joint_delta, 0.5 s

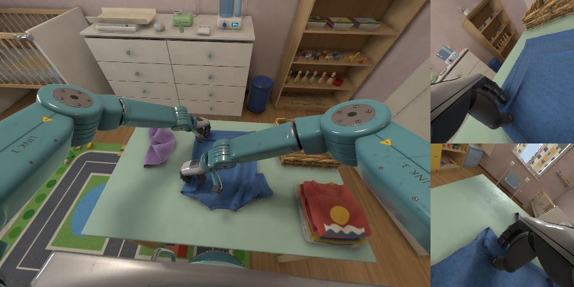R joints 85 2 -122 83 68 -21 18, 396 108 805, 0 0 -100, 17 99 0, 31, tips 15 24 124, 21 70 125, 4 69 125. L joints 86 17 -123 63 62 -22 51, 612 104 803, 0 0 -100, -91 42 0, 31, tips 15 -24 124, 21 -70 126, 4 -70 125. Torso joints 330. Base. Camera 135 7 1379, 61 5 -79, 9 -100 0

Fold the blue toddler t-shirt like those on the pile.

R465527533505461500488501t500500500i500500500m500500500 L497499500496498502500499t500500500i500500500m500500501 B500500500
